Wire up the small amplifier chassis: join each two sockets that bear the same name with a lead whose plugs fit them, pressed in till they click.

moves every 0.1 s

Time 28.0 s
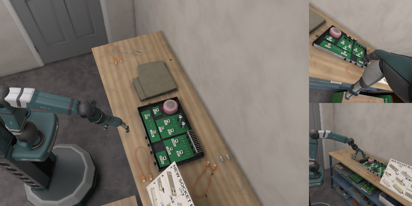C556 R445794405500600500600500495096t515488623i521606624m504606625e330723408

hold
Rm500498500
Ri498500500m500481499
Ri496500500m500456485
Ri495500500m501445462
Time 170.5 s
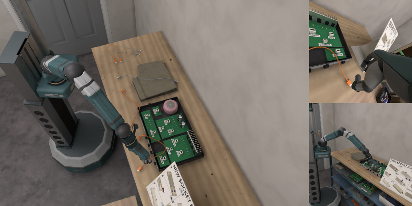C556 R478822372496600497576501435017t517525606i517569608m506544574e401723442

R501500501 B500500485
B500500494
hold
hold
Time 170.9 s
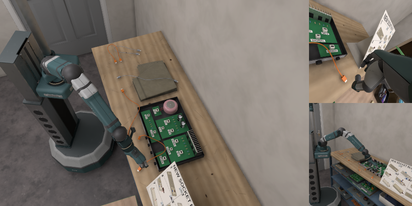C556 R475822369496600497574501433017t517525606i517569608m506544574e400724440

R500506500
R500514500
R500525500
R500532500
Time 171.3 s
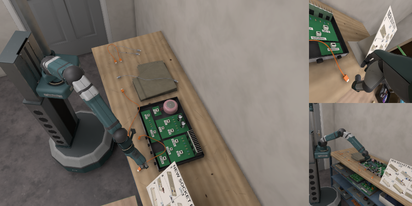C556 R475828369496600497574501433017t517525606i517569608m506544574e401727439

R500528501
R500519501499500500500
R500509500
R499503500
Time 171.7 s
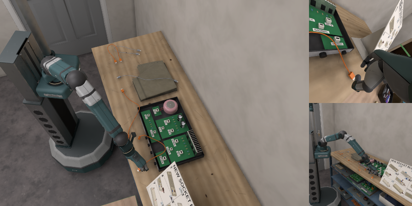C556 R475837369497600497575500433017t517525606i517569608m506544574e403732437

hold
hold
R500499500500500500500
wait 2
R500499499
hold
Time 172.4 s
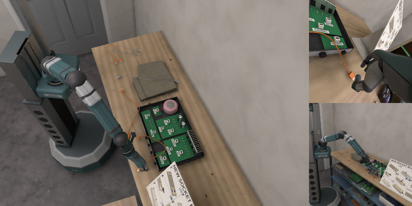C556 R475837369497600497575500433017t517525606i517569608m506544574e403732437

hold
hold
R500506500
R500514500500501499500
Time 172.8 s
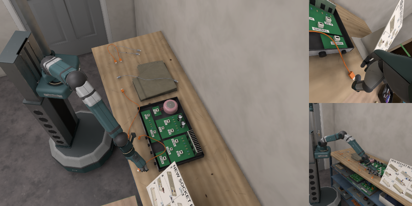C556 R475839369497600497575500433017t517525606i517569608m506544574e403732437

R500523501501502499500
R500528501501502499500
R500523501501502499500
R500516500500501499500
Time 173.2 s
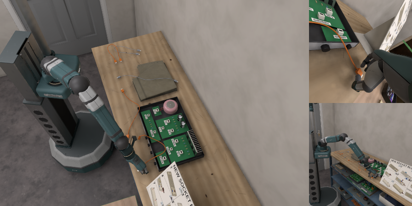C556 R475848369498600498573500431017t517525606i517569608m506544574e405739435

R499508500
hold
hold
hold
Rt500505500i500495500
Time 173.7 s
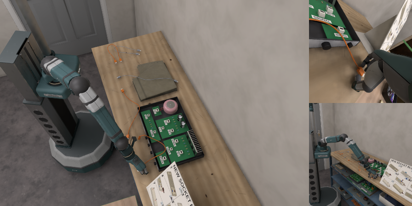C556 R475850369498600498573500431017t517525606i517569608m506544574e405740435

hold
Ri500495500
Ri501495500
Rt500501500
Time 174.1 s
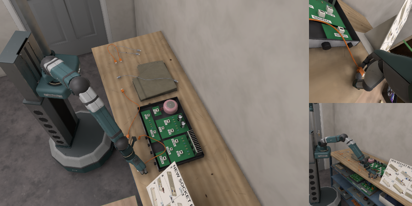C556 R475850369498600498573500431009t517530607i518563608m506544574e405740435

Rt500498500i500499500
Rt500501499i500497499
Rt501503500i500499500
Rt500501499i500498499
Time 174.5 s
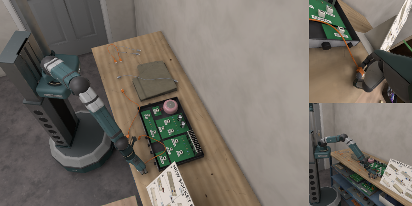C556 R475850369498600498573500431007t518531606i518561608m506544574e405740435

Rt501503498i501496498m500500498
Rt500505498i501493497m500500497
Rm500500497
Rt500505499i501494498m500500497
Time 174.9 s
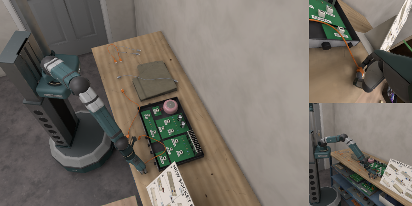C556 R475850369498600498573500431005t518532606i518560608m506544571e405740435

Rm500500497
R500500500500499501500m500500497
R501500500498497502500t500503499i500496498m500500497
R501500500496493503500t500501499m500500497
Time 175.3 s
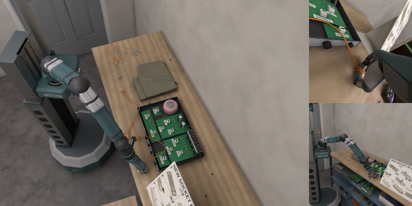C556 R475850369497600496575500434004t518533606i518560608m506544567e405740435

R501501501493489505500i500497499m500501498
R500501501492487506500t500500499m500501500
R500501501492487506500i500498499m500500502
R501501500493489505500t500499500m500499503
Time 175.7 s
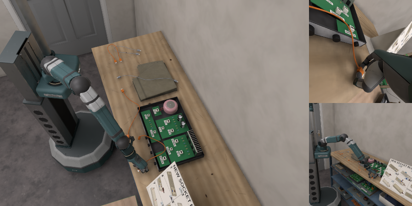C556 R475850368491598484586500449005t518532606i518560608m506544567e406740435

R501501500494491503500m500499503
R500501501494492503500m500500503
R500501501493491503500t500501500
R500501500493491503500t500502500i501497499m500501500
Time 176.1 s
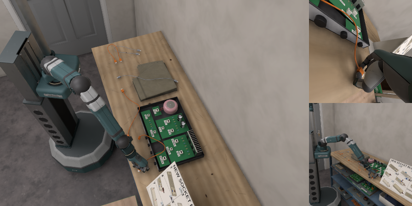C556 R475850368489596473592499461005t518532606i518560608m506544570e406740436

R500501500494492503500i501496498m500500498
R500501500494493503500
R500502501493492502500i500497499
R500502501492491502500t500500499i500498499
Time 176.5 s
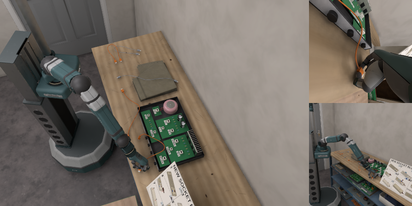C556 R475850368490592462596499472005t518532606i518559608m506544568e407739436

R500501501493492502500m500500501
R500502500493493502500
R500501500492493502500t500501500m500500502
R500501500492493502500t500503499i501497499m500500501
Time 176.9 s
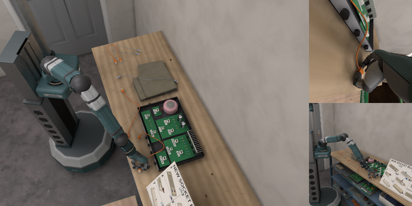C556 R476850368491587452598500482005t518532606i518559607m506544569e407739437

R500501500492493501500t500504499i501496499m500501498
R500501500492494501500t500503499m500500497
R500502500492494501500t500502499m500500497
R499502500492494501500i500497499m500500498
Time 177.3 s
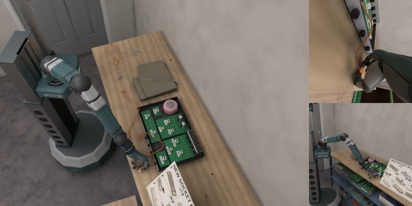C556 R476850367496579439600500492004t518532606i519560608m506544566e407739437

R499502500491494501500t500501500
R500502500491494501500t499500500i500498499m500500501
R500502500492495500500t500499500m500500503
R500502500491495500500m500500504
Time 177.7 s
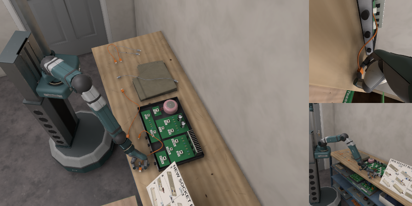C556 R476850367500571429600500500005t517532606i518560608m506544568e408739438

R499501500489495500500
R499501500489495499500t500501500
R500501500491496499500t500503499i500497499m500500499
R500501500495498500500m500500498
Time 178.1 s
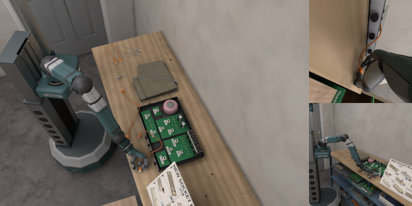C556 R476849367506560420600500507005t517532606i518560608m506544569e408741438

R500501500498499500500t500501499m500500497
hold
Rm500500499
Ri500498499m500500501
Rt501503499i501495498m500500502
Rt501509496i502490495
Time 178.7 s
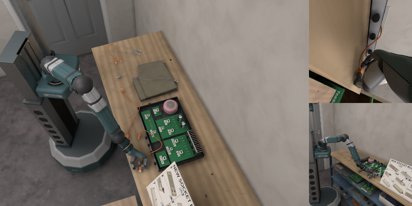C556 R476849367506559420600500507004t517532606i518560608m506544568e408741437

Rt502515493i503484491m500500499
Rt503520489i504481487m500500497
R500499500
R500495500t503521488i503480487m500500497
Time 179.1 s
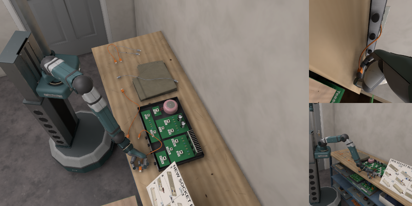C556 R476849367506560420600500507004t517533607i519559608m506544566e408741438

R500488500m500501498
R500481500m500501498
R500477500
R500479500
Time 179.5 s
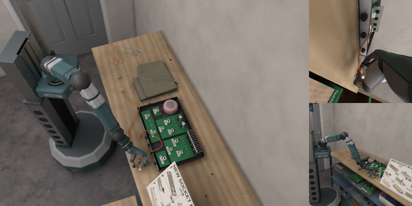C556 R476841367506559420600500507004t517532607i519559608m506545563e407735439

R500486500
hold
R500499499
hold
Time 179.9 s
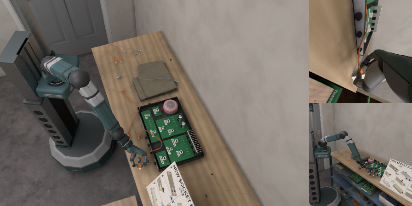C556 R476838367506559420600500507004t517532607i519559608m506545563e406733440

hold
hold
R501498501502501499500
R503495502505502497500
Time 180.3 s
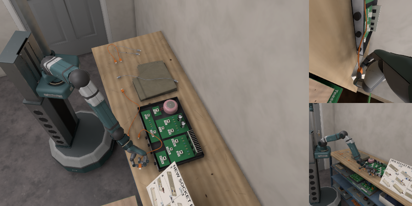C556 R476838367506561421600499506004t517532607i519559608m506545563e406732440

R507489503509505495500
R510485504513507494500
R512483505516508493500
R512482506517510492500
